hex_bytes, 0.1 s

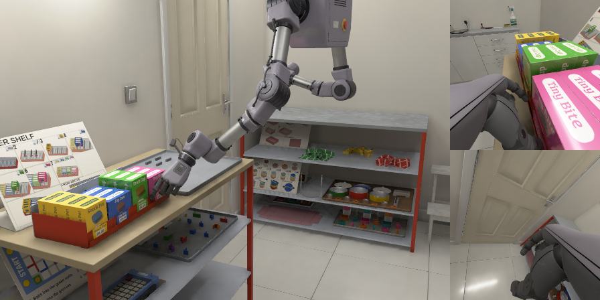R 268 339 2247, 0 100 0, -42 0 91, 31, tips 15 15 124, 23 77 125, 5 43 74, -11 40 66, -27 38 59. L -234 509 1402, -47 86 20, 30 -6 95, 45, tips 15 -5 125, 24 -87 126, 5 -43 74, -11 -40 66, -27 -38 60. Base. Camera 558, 0 25 97, 100 1 0

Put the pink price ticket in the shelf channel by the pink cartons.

800800800800800800AD58008008008008008008008008008008008008008008007EB7F97D5800800800871800800800800800800800800800800800800800800800800800800
